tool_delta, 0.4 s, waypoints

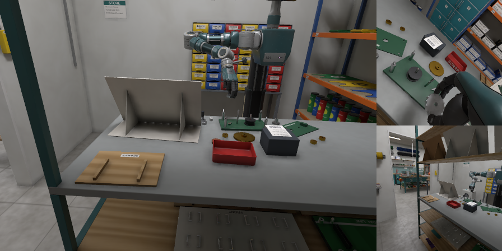R 239 309 1168, 0 100 -1, 14 -1 -99, 39, tips 15 17 125, 24 71 126, 7 70 124, -11 43 56, -22 42 51. Base. Camera 455, 1 39 92, 100 -2 0

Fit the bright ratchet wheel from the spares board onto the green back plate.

R513593507500499516485t501514498i499493498m500494498r500500500l501499501 B500500500
